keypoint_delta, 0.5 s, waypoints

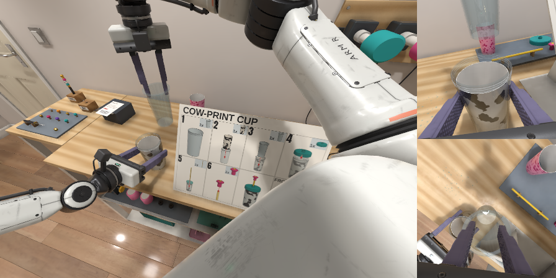R -161 228 431, 0 100 1, 96 -1 28, 43. L -204 430 362, 37 37 85, 92 0 -40, 78. Base. Head -35 46. Camera 1349, 0 72 70, 100 0 0

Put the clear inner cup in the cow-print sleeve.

R454504424495500493501501503 L500500500479500508521500490 B500500500
